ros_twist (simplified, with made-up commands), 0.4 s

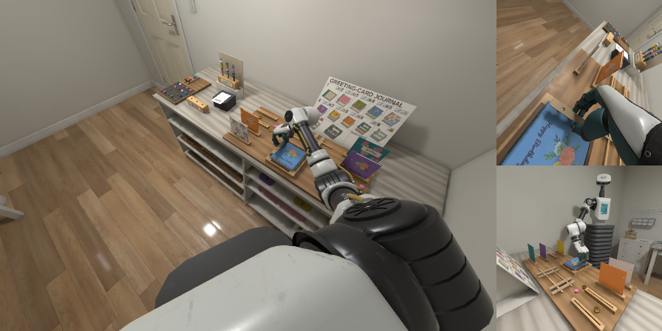R 506 -424 96, -11 -5 -99, 88 46 -12, 13, tips 15 32 124, 24 60 125, 6 59 125, -10 43 56, -22 42 51. Base. Head -25 55. Camera 58 -36 733, 52 -24 -82, -42 -91 0

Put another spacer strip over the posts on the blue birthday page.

twist: {linear: {x: 0.001, y: 0.001, z: -0.009}, angular: {x: 0.00, y: 0.00, z: 0.00}}
gripper: {position: 0.000}
thumb: {thumb_x: 0.000, thumb_y: 0.000, thumb_z: 0.000}
index: {index_x: 0.000, index_y: 0.000, index_z: 0.000}
middle: {middle_x: 0.000, middle_y: 0.000, middle_z: 0.000}
ring: {ring_x: 0.000, ring_y: 0.000, ring_z: 0.000}
little: {little_x: 0.000, little_y: 0.000, little_z: 0.000}
cmd_vel: {linear: {x: 0.000, y: 0.000}, angular: {z: 0.000}}
head: {pan: 0.00, tilt: 0.00}
